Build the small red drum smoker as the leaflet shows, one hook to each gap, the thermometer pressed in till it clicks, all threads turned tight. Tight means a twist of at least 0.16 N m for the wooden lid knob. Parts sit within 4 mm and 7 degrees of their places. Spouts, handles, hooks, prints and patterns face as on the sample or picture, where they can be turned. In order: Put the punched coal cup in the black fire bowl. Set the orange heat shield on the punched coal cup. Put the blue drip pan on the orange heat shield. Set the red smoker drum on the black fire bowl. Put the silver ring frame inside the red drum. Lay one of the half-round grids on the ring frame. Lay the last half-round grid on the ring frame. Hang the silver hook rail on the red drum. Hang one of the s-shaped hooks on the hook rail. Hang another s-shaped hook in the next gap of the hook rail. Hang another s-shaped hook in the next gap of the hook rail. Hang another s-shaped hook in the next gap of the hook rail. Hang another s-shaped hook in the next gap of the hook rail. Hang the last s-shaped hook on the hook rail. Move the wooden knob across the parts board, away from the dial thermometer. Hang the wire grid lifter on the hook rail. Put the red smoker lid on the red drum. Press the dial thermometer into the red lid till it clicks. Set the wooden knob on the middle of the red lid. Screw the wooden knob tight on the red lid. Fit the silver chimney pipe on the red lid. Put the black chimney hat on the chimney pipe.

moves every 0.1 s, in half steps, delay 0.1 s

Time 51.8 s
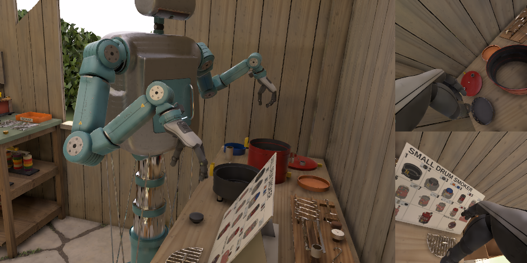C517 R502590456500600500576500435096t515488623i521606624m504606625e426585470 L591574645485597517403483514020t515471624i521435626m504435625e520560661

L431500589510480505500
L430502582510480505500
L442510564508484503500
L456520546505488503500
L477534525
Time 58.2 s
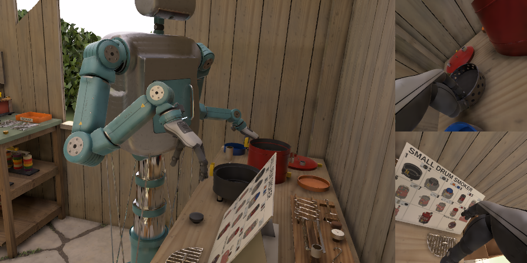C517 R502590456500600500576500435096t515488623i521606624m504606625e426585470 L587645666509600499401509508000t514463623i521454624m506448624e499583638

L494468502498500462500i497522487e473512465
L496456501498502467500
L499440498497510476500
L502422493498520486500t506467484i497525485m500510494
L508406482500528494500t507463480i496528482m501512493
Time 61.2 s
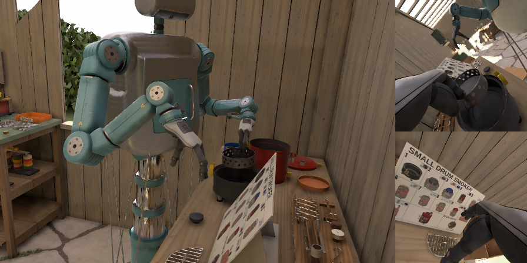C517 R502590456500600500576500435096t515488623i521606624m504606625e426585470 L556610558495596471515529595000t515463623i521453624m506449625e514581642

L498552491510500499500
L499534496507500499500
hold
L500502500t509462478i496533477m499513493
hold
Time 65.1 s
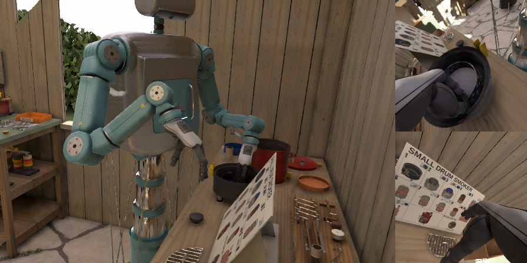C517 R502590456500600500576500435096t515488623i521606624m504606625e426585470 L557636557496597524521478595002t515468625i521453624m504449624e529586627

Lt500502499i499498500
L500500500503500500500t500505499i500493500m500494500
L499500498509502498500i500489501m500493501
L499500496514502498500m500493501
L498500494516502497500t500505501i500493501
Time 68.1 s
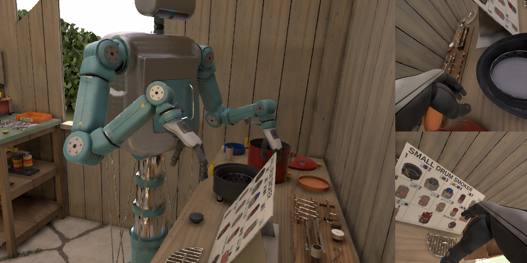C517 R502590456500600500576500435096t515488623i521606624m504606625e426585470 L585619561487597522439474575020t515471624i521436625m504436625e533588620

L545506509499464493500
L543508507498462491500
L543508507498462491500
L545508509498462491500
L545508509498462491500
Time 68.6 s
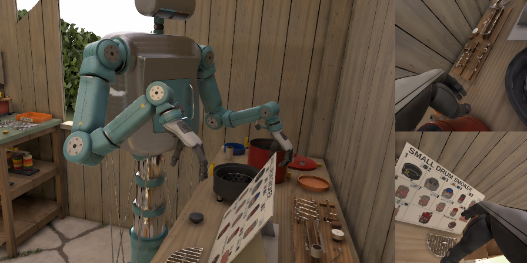C517 R502590456500600500576500435096t515488623i521606624m504606625e426585470 L597621563486598516416480550020t515471624i521436625m504435625e532589615

L543510507499464493500
L542512509498464494500
L543510507498462491500
L543510507498462491500
L542512509499462493500
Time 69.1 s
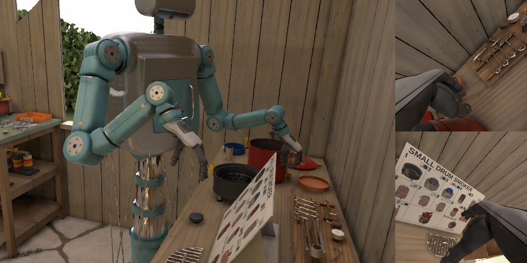C517 R502590456500600500576500435096t515488623i521606624m504606625e426585470 L608624564488599510403487518020t515471624i521436625m504435625e533590607

L542514509499462493500
L542514509498462491500
L543514507498464491500
L542514506499464493500
L541516507499462493500
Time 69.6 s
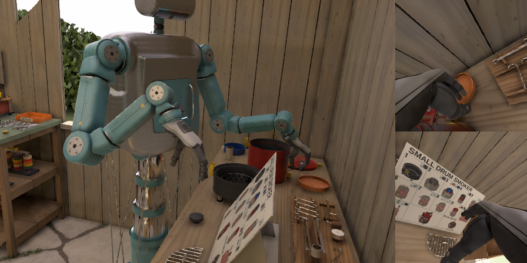C517 R502590456500600500576500435096t515488623i521606624m504606625e426585470 L620628567492600505401493484020t515471624i521436625m504435625e537589599

L539518506496462493500e528486484
L538520507498462491500e532484485
L535524510499464493500
L528526505498468494500
L518522503498474494500
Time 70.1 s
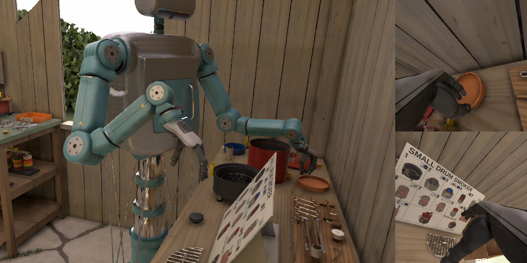C517 R502590456500600500576500435096t515488623i521606624m504606625e426585470 L630633568497600501412498452020t515471624i521436625m504435625e544585592

L511518501499480496500
L506510500500490497500
L501504502
hold
L500500500500500500500
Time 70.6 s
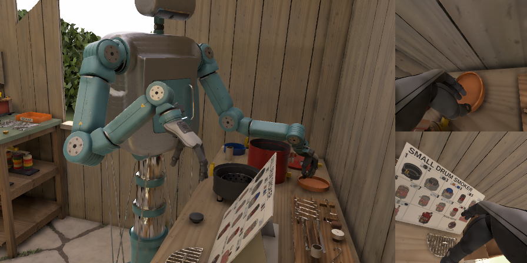C517 R502590456500600500576500435096t515488623i521606624m504606625e426585470 L632637569500600500418500442020t515471624i521436625m504435625e546584588

hold
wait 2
L499514498
L497528497e504498505
L495536497e506498510
L497532500e507498508
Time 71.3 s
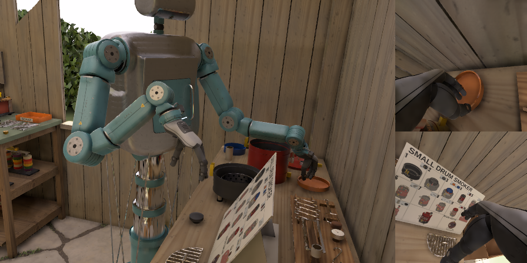C517 R502590456500600500576500435096t515488623i521606624m504606625e426585470 L632639568500600500418500442020t515471624i521436625m504435625e547583588

L497530500
L499526498
L499522498
L500520500t500497500i500502500m500503500
L500514500t500495500i500504500m500505500
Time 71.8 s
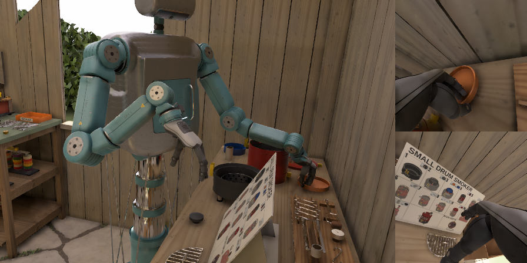C517 R502590456500600500576500435096t515488623i521606624m504606625e426585470 L631647568500600500418500442020t515471624i521436625m504435625e548583588

hold
Lt500496500i500504500m500505500
Lt500496500i500505500m500504500
Lt500496500m500505500
Lt500496500i500505500m500505500
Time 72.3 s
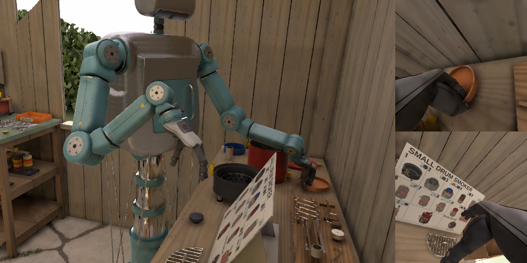C517 R502590456500600500576500435096t515488623i521606624m504606625e426585470 L632648568500600500418500442009t515465624i521440625m504442625e548582588

L497508500t500498500i500505500m500505500
L497508500501500502500t500501500i500506500m500505500
Li500506500
Lt501490497i500506497m500502498
Lt503473489i499516492m501507496
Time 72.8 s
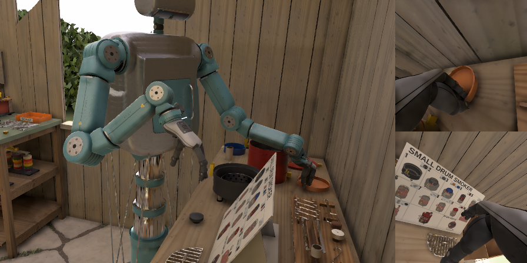C517 R502590456500600500576500435096t515488623i521606624m504606625e426585470 L632648568501600500418501442003t515465625i521445626m504449625e548582587

Lt506459477i498524485m501512492
Lt506458474i498525484m501514491
Li498525485
hold
Lt506460475
hold
L498504501500500500500
L497502500503500495500
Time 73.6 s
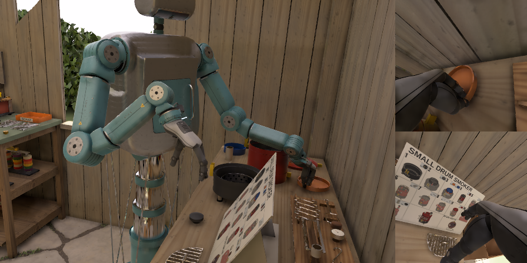C517 R502590456500600500576500435096t515488623i521606624m504606625e426585470 L632648568501600500418501442000t515460623i521449624m505450624e548582587

L494498500511500488500
L494492500517500480500
L496486498519500473500
L496480495521500469500
L496476495522500468500
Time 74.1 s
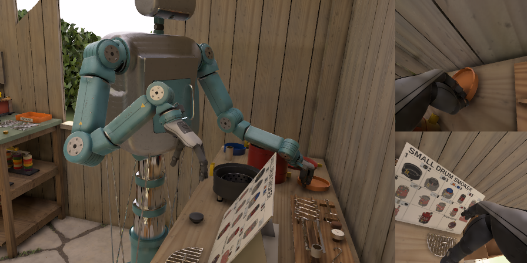C517 R502590456500600500576500435096t515488623i521606624m504606625e426585470 L631647568514598510420518443000t516459623i521448624m505449624e544585587

L496468495523500469500
L495460497520502472500t505463477i498528483m500517490
L496446498514514480500e486512539
L495436504506524489500e482514568
L491430511503532497500
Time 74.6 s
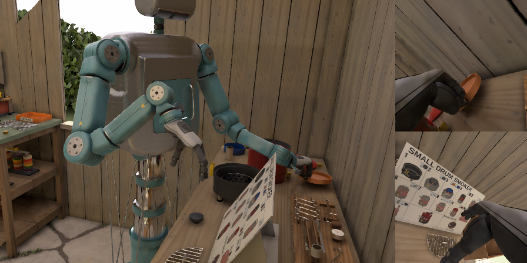C517 R502590456500600500576500435096t515488623i521606624m504606625e426585470 L631639568537589525426545450000t516457622i521446625m505447625e540587590

L488426513502536499500
L485424516502538499500
L480424520502540499500t506464478m501519488
L476428524502540499500
L471430525500538500500e495468607
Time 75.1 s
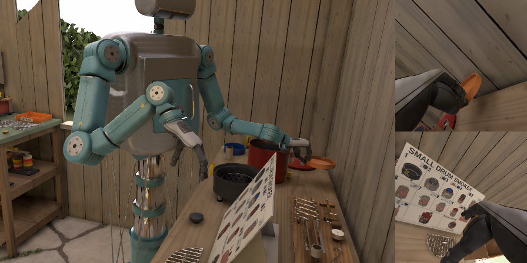C517 R502590456500600500576500435096t515488623i521606624m504606625e426585470 L628619571546588513414547479000t515457622i521446625m505447625e534588614

L467432526500538500500
L463436527500538500500
L458440528500538500500
L454442529502538499500
L450446528502538499500
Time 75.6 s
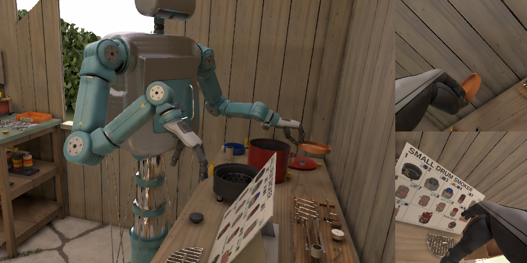C517 R502590456500600500576500435096t515488623i521606624m504606625e426585470 L619602577546589497412546510000t515458622i521446625m504448625e532576642

L446450526500538500500
L442454521501538502500t505464479
L438460517500538500500
L434466512500538500500
L431472509500538500500e450432540
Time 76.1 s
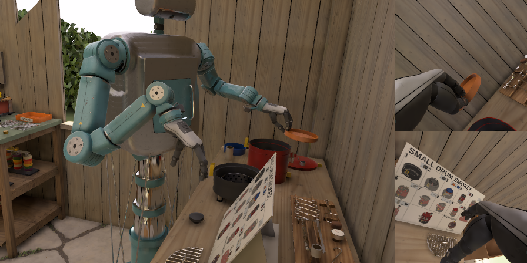C517 R502590456500600500576500435096t515488623i521606624m504606625e426585470 L603590582541589482421545541000t515458622i521446625m504448625e525554663

L428478502500538500500e451442529
L428486496500538500500e449464518
L430494489501538502500e453486509
L432500482500538500500t505465479m502519487e456504501
L434506475498538501500e472506498
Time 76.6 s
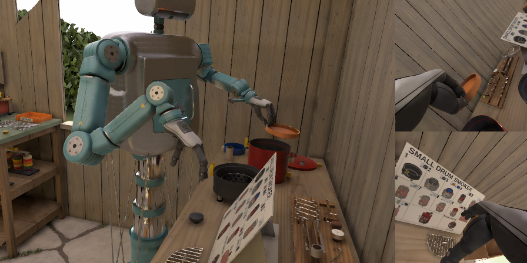C517 R502590456500600500576500435096t515488623i521606624m504606625e426585470 L584585582531590470439543566000t515458622i521446625m504448625e513541671

L436512468498538501500e490504498
L442522463498540501500e514502498
L446530459498540501500e534498500
L451536458500538500500e544506493
L455540457501538502500e545522488
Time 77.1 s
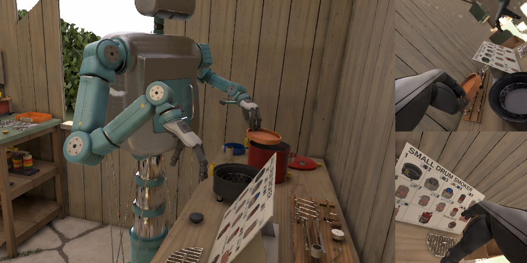C517 R502590456500600500576500435096t515488623i521606624m504606625e426585470 L567590573518590461465543583000t515458622i521446625m504448625e512542670

L460546457501540502500m502520486e543542479
L466550458498540501500e536554471
L473556463498540501500e541552467
L480562467498538501500
L487564479501536502500
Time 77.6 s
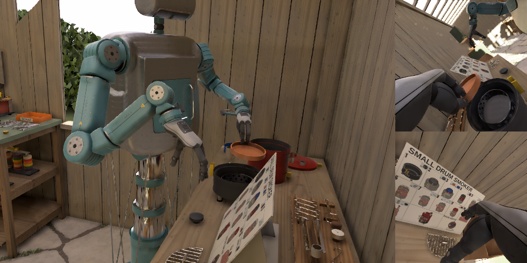C517 R502590456500600500576500435096t515488623i521606624m504606625e426585470 L557603562502591458496542591000t515458622i521446625m504448625e523553665

L494560487503530500500
L498548491507518499500
L499534496511506498500
L500516500
L500504500503500500500
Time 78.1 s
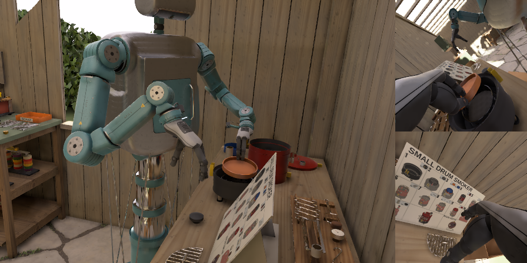C517 R502590456500600500576500435096t515488623i521606624m504606625e426585470 L555617559493593464515537592000t515458622i521446625m504448625e532560657

hold
hold
Lt505466480
L500498500497500500500
hold
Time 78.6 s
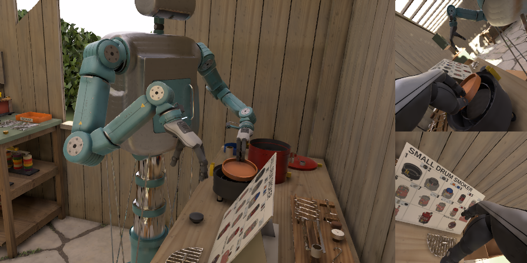C517 R502590456500600500576500435096t515488623i521606624m504606625e426585470 L555618559493594465515535592000t515458622i521446625m504448625e533560657

Lm502521485
hold
hold
L496516501494500500500
L495536504489498499500
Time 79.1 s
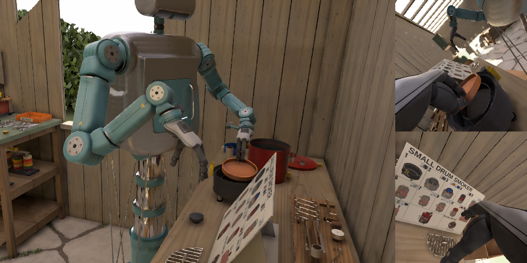C517 R502590456500600500576500435096t515488623i521606624m504606625e426585470 L555618559494593465516536592000t515458622i521446625m504448625e533560657

L495540504489498499500
L497530503
L497520500503500497500
L499512498511500498500
L500508497521500497500
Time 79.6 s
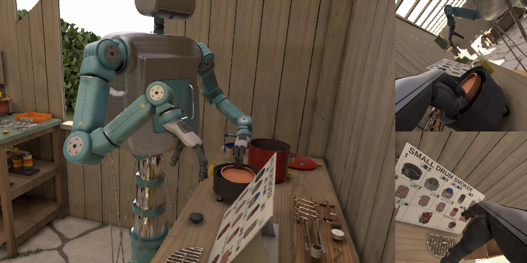C517 R502590456500600500576500435096t515488623i521606624m504606625e426585470 L554627559495592462515538591000t515458622i521447625m504448625e527566655

L499508496529500496500
L499508496533500492500
L498510494536498493500
L499510493534498494500
L500510494532498494500
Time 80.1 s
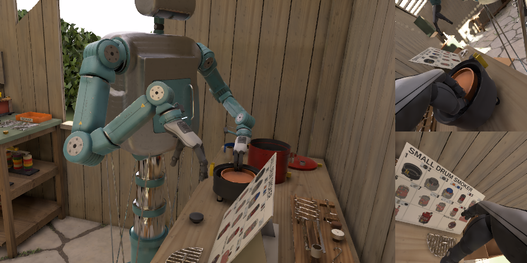C517 R502590456500600500576500435096t515488623i521606624m504606625e426585470 L554630559500599489516511598000t516459623i521448624m504449624e537563653

L502508496526498496500t504464479i498526485
L500506497519498497500
Lt504462478i498524486m501518487
L500506503504500499500
hold
